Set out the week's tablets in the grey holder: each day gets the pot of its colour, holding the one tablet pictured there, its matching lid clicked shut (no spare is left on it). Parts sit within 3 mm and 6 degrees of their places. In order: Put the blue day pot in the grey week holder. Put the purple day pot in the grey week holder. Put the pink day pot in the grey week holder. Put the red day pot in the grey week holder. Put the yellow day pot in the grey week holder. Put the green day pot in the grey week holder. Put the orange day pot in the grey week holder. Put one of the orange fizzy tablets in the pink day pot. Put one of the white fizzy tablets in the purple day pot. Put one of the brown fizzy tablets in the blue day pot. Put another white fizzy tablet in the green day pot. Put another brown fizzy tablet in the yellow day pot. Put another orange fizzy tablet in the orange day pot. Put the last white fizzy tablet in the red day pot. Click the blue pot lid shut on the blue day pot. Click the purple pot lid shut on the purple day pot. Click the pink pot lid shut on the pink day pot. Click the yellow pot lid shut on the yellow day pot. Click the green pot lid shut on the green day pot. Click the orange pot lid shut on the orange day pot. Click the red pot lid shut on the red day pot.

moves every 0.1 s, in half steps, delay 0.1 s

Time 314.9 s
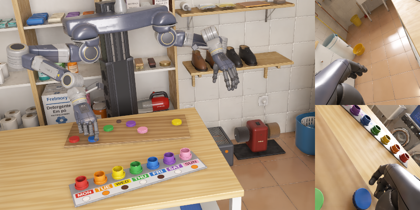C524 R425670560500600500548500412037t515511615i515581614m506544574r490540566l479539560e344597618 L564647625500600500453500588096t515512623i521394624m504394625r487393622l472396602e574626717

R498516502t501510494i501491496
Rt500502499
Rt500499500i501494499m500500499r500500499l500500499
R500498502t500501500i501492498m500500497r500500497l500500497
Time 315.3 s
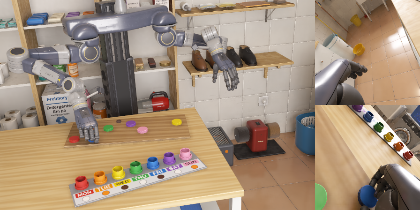C524 R425674560500600500548499412024t516519607i516573608m506544574r490540566l479539560e344602618 L564647625500600500453500588096t515512623i521394624m504394625r487393622l472396602e574626717

R500492502t500504499l501500497e502486496
R502478500m500500497r500500497
R506464497t500507498i501493498m500500497r500500497l501501498
R524456480500498500500i501492498m500500497l501500498
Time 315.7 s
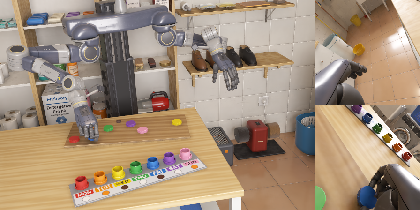C524 R425671559500600500548500412023t516519607i517571608m506544571r490540563l479539557e345599618 L564647625500600500453500588096t515512623i521394624m504394625r487393622l472396602e574626717

R543458464t500505498m500500497r500500497l500500498
R563470445500498500500m500500497r500500497l500500498e551486426
R576482434500498500500e562494417
R580492431500498500500m500500497r500501497l500501498e574504416
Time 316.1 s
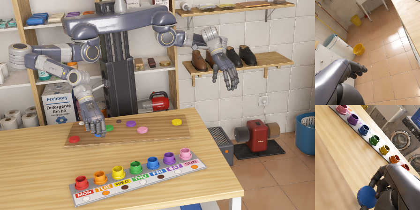C524 R436663550500600500549500413023t516519607i517571608m506544567r490540559l479540554e351595608 L564647625500600500453500588096t515512623i521394624m504394625r487393622l472396602e574626717

R580498431e575514424
R580498431498498500500m500500497l500501498e578512433
R580498433e584514439
R580498431498498500500m500501498r499501499l500501499e587518446
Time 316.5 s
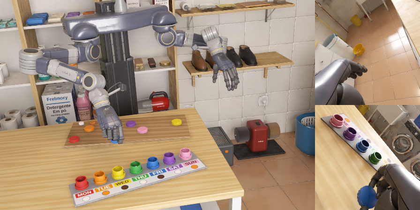C524 R454663534500600500551500414023t516519607i517571608m506544564r490541557l478541552e368596591 L564647625500600500453500588096t515512623i521394624m504394625r487393622l472396602e574626717

R580498431e588518454
R580498431498498500500e594518460
R578498433r500502499e595522468
R572498438498498500500e597522474
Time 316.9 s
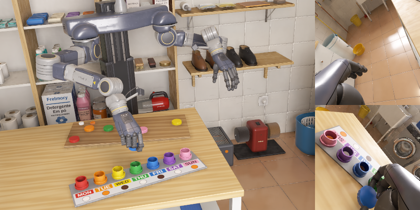C524 R472663519500600501552501415023t516519607i517571608m506545562r490542556l478542551e387600580 L564647625500600500453500588096t515512623i521394624m504394625r487393622l472396602e574626718

R561500445e588520484
R544506460498498498500e567518492
R527512472
R511508487
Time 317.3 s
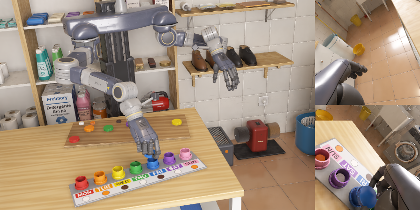C524 R485664508500600501553501415023t516519607i517571608m506545562r490543556l478542551e406604577 L564647625500600500453500588096t515512623i521394624m504394625r487393622l472396602e574626718

hold
R496498500
hold
R498500502t500504499i501494498
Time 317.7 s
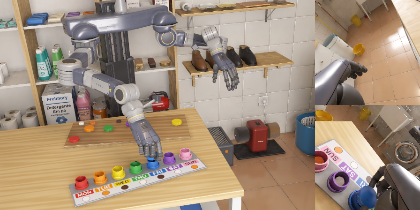C524 R486665507500600500553500415023t516519607i517571608m506545562r490543556l478542551e408605576 L564647625500600500453500588096t515512623i521394624m504394625r487393622l472396602e574626718

R498508504t500501499i500498499
R496514504t500499500i500501500
R496514502t499498500i500502500
R498512502t498496500i500503500
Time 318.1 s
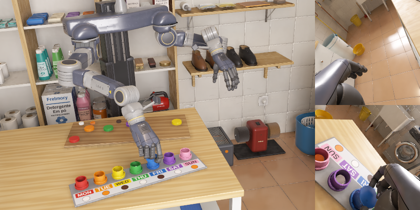C524 R485667507500600500553500415025t516519607i516572608m506545562r490543556l478542551e408606576 L564647625500600500453500588096t515512623i521394624m504394625r487393622l472396602e574626718

R500504504t498496501i499504500
R498494502t500497501i499505500m500499505r500498504l500498504
R498482500t501500499i499503499m500499506l500499503
R502476496t501501499i500502499m500501507r500498507l501498506
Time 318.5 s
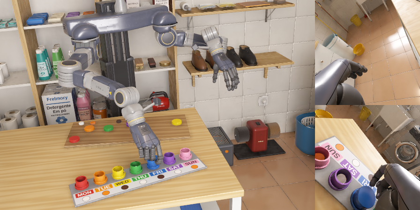C524 R485667507500600500553500415031t515514608i516577608m506544565r490542558l478540553e408607576 L564647625500600500453500588096t515512623i521394624m504394625r487393622l472396602e574626718

R514482479m500500506r500500504l501500503
R523494464m500500505r500500504l500500503
R518512474m500499504l500500502
R507522491r500500502l500499503
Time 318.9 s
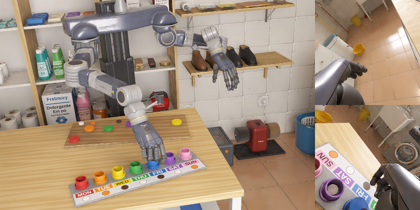C524 R489665502500600500553500415031t516515607i516578607m506544573r490541564l478540557e415607576 L564647625500600500453500588096t515512623i521394624m504394625r487393622l472396602e574626718

R498528498l501500501
R496538502r500499501l501500501
R496538500t501500500r500499501
R498530498
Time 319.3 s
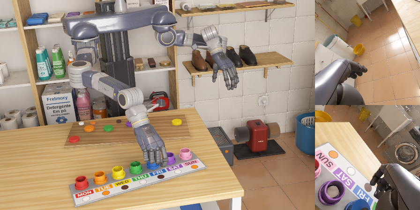C524 R489667502501600500553500415029t515517606i516578607m506544574r490541565l479539559e418609577 L564646626500600500453500588096t515512623i521394624m504394625r487393622l472396602e574626718

R498502498e496490498
R498472498t502498501
R498466498
Rt500499500
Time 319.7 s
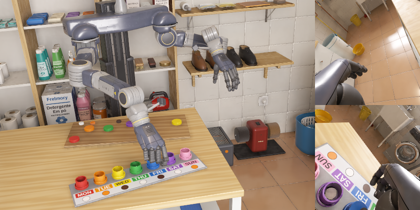C524 R490664501500600501553501415030t516516607i516578607m506544574r490540566l479539560e419607577 L565647624500600501453499588096t515512623i521394624m504394625r487393622l472396602e574626717

Rt499500500
hold
hold
hold
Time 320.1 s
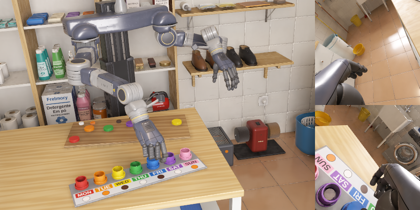C524 R489662501500600500553500415030t516516607i516578607m506544574r490540566l479539560e417606577 L564647625500600500453500588096t515512623i521394624m504394625r487393622l472396602e574626718

hold
hold
hold
hold
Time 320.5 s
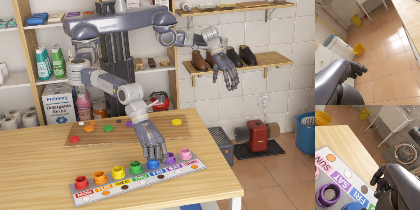C524 R489662501500600500553500415030t516516607i516578607m506544574r490540566l479539560e417606577 L564647625500600500453500588096t515512623i521394624m504394625r487393622l472396602e574626718

R498500502
hold
R495500510t499494508i499507510
R490498525500502500500t499493509
R484496545500504500500
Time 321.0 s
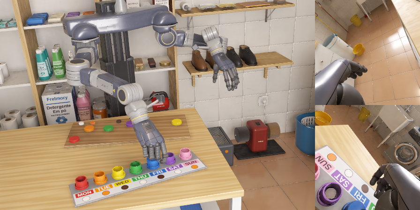C524 R489663502500600500553500415035t515513612i515583614m506544574r490540566l479539560e416606576 L564647625500600500453500588096t515512623i521394624m504394625r487393622l472396602e574626718

R479498560500504500500t500498503
R473500576500506500500e437472504
R468500591500508500500e435464508
R467498599502508500500e437468512
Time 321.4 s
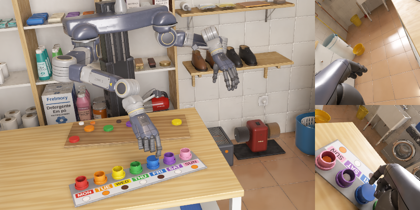C524 R484663516500600499549499413040t515509617i515585617m506544574r490540566l479539560e404601577 L564647625500600500453500588096t515512623i521394624m504394625r487393622l472396602e574626718

R467498601502508500500e447472513
R467500601502508500500e455476514
R467500601502506500500e461478515
R465500601500506502500e463482515
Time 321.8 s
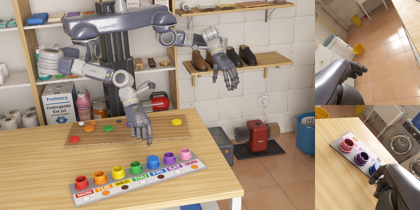C524 R477663538501600500544499410040t515509617i515585617m506544574r490540566l479539560e391595580 L564647625500600500453500588096t515512623i521394624m504394625r487393622l472396602e574626718

R465500601500508502500e469486513
R467500601502508500500e475488512
R467498601502508500500e481488510
R467498601502508500500e485488509
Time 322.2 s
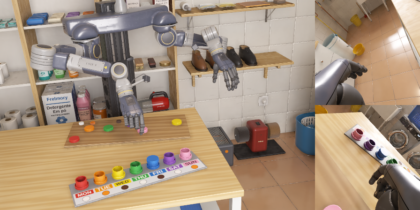C524 R470663560500600499539499408040t515509617i515585617m506544574r490540566l479539560e383591583 L564647625500600500453500588096t515512623i521394624m504394625r487393622l472396602e574626718

R467500601502508500500e493494505
R470502594500508502500
R473506580500506502500
R480514563502504500500
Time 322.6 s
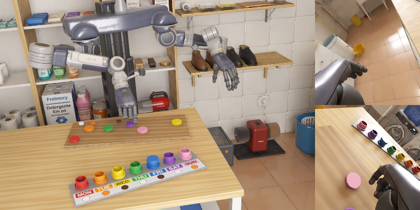C524 R463663580500600499533499406040t515509617i515585617m506544574r490540566l479539560e381590584 L564647625500600500453500588096t515512623i521394624m504394625r487393622l472396602e574626717

R486522541e515512493
R492520521
R497510508500502500500
hold
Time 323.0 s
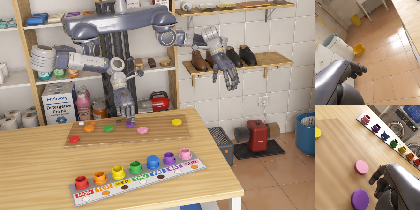C524 R461667588500600500532500405040t515509617i515585617m506544574r490540566l479539560e383592583 L564647625500600500453500588096t515512623i521394624m504394625r487393622l472396602e574626717

R500498502
R498498502
R498512502t501507491i501491490
R496538502t501512490i501488490
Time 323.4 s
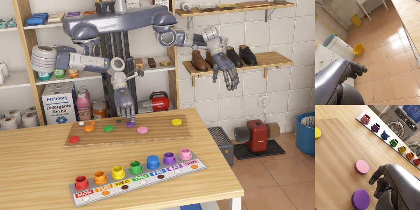C524 R461667588501600500531499405040t515509616i515585617m506544574r490540566l479539560e383592583 L564647625500600500453500588096t515512623i521394624m504394625r487393622l472396602e574626717

R498544502t501511491i501489492
R498526502t501508496i501493498
R498508502t500501499i500498499
Rt500502500i501496499m500500497r500500498l500500498
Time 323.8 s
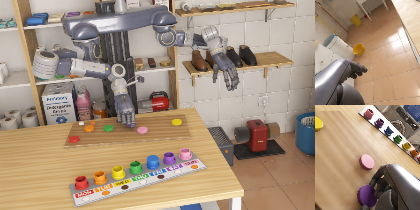C524 R460674588501600500531499405023t516520606i516573608m506544574r490540566l479539560e384598582 L564647625500600500453500588096t515512623i521394624m504394625r487393622l472396602e574626717

Rt500504499i501495498r500500497
R498498502m500500497l501500497
R500486502t501507499i501493499m500500497r500500497e500482500
R500472500500498500500m500500497r500500497l501500498
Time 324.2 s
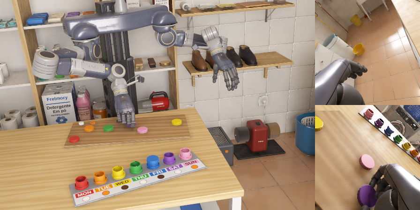C524 R460673588500600500531500405022t516520606i517572607m506544571r490540563l479539557e384598582 L564647625500600500453500588096t515512623i521394624m504394625r487393622l472396602e574626717

R507462487500496500500m500500497l500500498
R517458467500496500500m500500497r500500497l500500498
R527464446500494500500
R537476427500492500500m500500497r500501497l500501498e506482503
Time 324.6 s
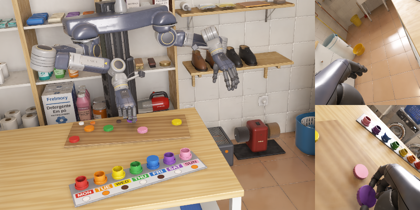C524 R463666583500600500534500406022t517520607i517572608m506544567r490540560l479539554e383592583 L564647625500600500453500588096t515512623i521394624m504394625r487393622l472396602e574626717

R544486414500492500500e516494495
R546492410500492500500m500501497l500501498e525506490
R546498412500492500500e525508488
R546500412498492498500r499501499l500501499e535512487
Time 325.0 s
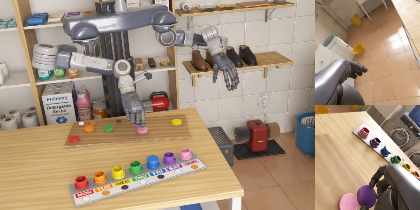C524 R473663564499600501539501408023t517520607i517572608m506544564r490541557l479541552e386590582 L564647625500600500453500588096t515512623i521394624m504394625r487393622l472396602e574626718

R544500412498492498500e535512487
R544498412500492500500
R546500412500492500500r500501499l500501499
R546500412498492498500
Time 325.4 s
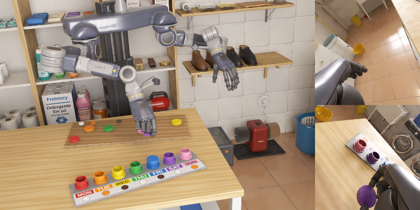C524 R483663544499600501545501411023t517520607i517572608m506545563r490542557l478542552e393593579 L564647625500600500453500588096t515512623i521394624m504394625r487393622l472396602e574626718

R544500412498494498500e559524487
R546498412498494500500e567524490
R543500420498492500500e569530492
R536502429498494500500e564526498
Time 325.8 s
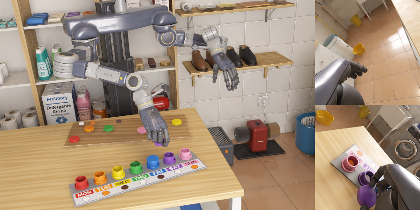C524 R494663525500600501550501413023t517520607i517572608m506545563r490542556l478542551e406598577 L564647625500600500453500588096t515512623i521394624m504394625r487393622l472396602e574626718

R527506444498496500500
R519510462498496500500
R510510479
R503506494
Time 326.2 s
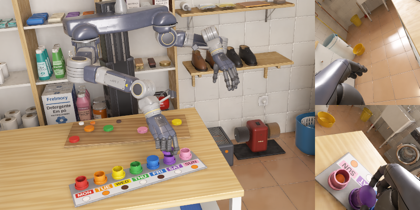C524 R500665513500600500553500415023t517520607i517572608m506545563r490542556l478542551e417603577 L565647625500600500453500588096t515512623i521394624m504394625r487393622l472396602e574626718

hold
hold
hold
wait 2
R498496502
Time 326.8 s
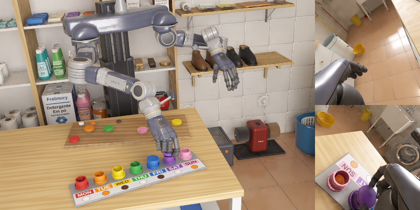C524 R500665513500600500553500415023t517520607i517572608m506545563r490542556l478542551e419604577 L564647625500600500453500588096t515512623i521394624m504394625r487393622l472396602e574626718

hold
hold
hold
R496506504t500503500i500496499
R496514504t500499500i500499500
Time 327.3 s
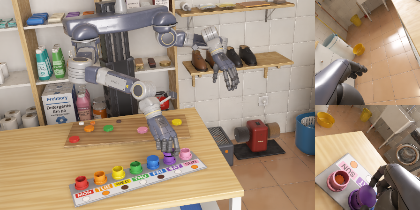C524 R500665513500600500553500415023t517520607i517572608m506545563r490542556l478542551e419604577 L564647625500600500453500588096t515512623i521394624m504394625r487393622l472396602e574626718

R496516502t500498500i500501500
R498512502t499497500i500503500
R498504502t498497500i500504500
R498494502t500497500i500504500
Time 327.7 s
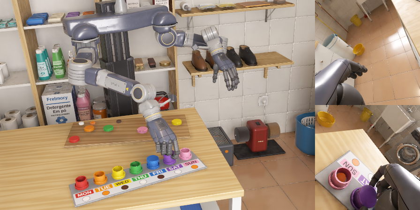C524 R500668513500600500553500415026t517518607i517574608m506545563r490542556l478542551e418606577 L564647625500600500453500588096t515512623i521394624m504394625r487393622l472396602e574626718

R498482500m500499504r500498502l500499501
R502476496i499502500m500500506r500498506l501498505
R514482479m500500506r500499506l501497505
R525494464t499501500m500500506r500500504l500499504
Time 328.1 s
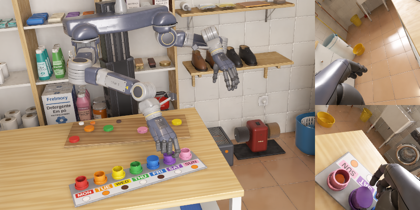C524 R500665513500600500553500415030t517515607i516578608m506544566r490540558l478541552e419605577 L564647625500600500453500588096t515512623i521394624m504394625r487393622l472396602e574626718

R520512474m500499505r500500502l500500503
R507522489r500500502
R498528498m500500502r500500502
R496536502r500500502l500500501e508516505
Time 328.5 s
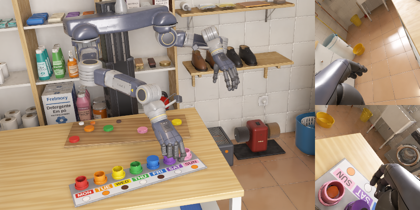C524 R504666507500600500553500415029t515516607i516578608m506543573r490540563l478540557e428608578 L565647625500600500453500588096t515512623i521394624m504394625r487393622l472396602e574626717

R498538500t501499500r500500502e510514503
R498530498r500500502
R498500498l501499501
R498472498t502497501
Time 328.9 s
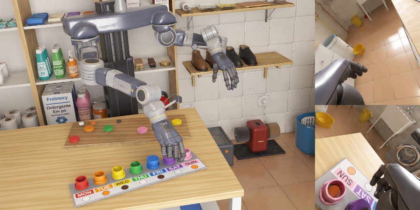C524 R504667508500600500553500415028t515518606i516578608m506544574r490540565l478540558e430608579 L564647626500600500453500588096t515512623i521394624m504394625r487393622l472396602e574626717

R496466500
R495474506t500499500
Rt499501500
hold
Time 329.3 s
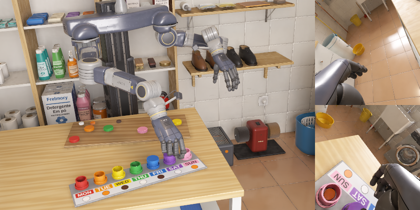C524 R504663507500600500553500415031t516515607i516578608m506544574r490540566l479539559e428606578 L565647625500600500453500588096t515512623i521394624m504394625r487393622l472396602e574626718

R496500502t499497504i499504506
R491502515500498500500t499493509i499507510
R481500534500494500500
R471496558500492498500e435482490
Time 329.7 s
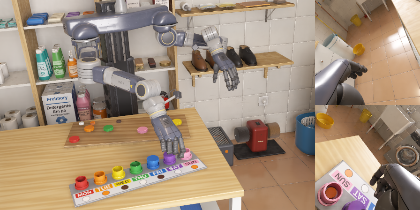C524 R503663508500600500553500415036t515513611i515583614m506544574r490540566l479539559e426605578 L565647625500600500453500588096t515512623i521394624m504394625r487393622l472396602e574626718

R463496575500492498500t500499502e422476493
R458500587502490500500e422476499
R458500593502488500500e421478505
R455500596502488500500e429482508
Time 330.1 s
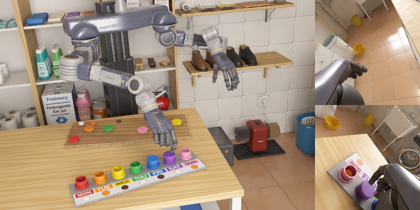C524 R496662523500600499559499419040t515509617i515585618m506544574r490540566l479539559e409600576 L564647625500600500453500588096t515512623i521394624m504394625r487393622l472396602e574626718

R455500596502488500500e431486512
R455500596500488500500e436486514
R455498596500488500500e442484517
R455500596502488502500e444484519
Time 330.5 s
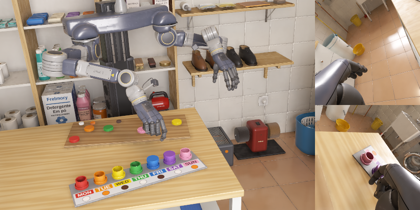C524 R487662544501600499566499424040t515509617i515585618m506544574r490540566l479539559e393596579 L564647625500600500453500588096t515512623i521394624m504394625r487393622l472396602e574626718

R455500594502488502500e450490520
R460504589502488500500e458496518
R465506579502490500500e460498517
R473516556502492500500e475506512
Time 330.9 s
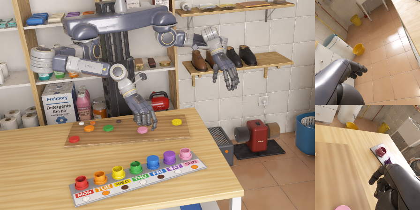C524 R478663564500600499572499430040t515509617i515585618m506544574r490540566l479539559e381593584 L564647625500600500453500588096t515512623i521394624m504394625r487393622l472396602e574626717

R485524533500494500500
R495516516
hold
R498500502
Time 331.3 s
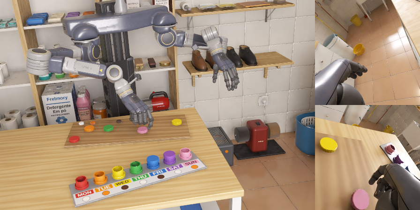C524 R474666572501600499575499434040t515509617i515585618m506544574r490540566l479539559e377596585 L564647625500600500453500588096t515512623i521394624m504394625r487393622l472396602e574626717

hold
R498504502t500502496i500496494
R498526502t502512490i502488490
R498548502i502489491
R498540500t501510494i501490496
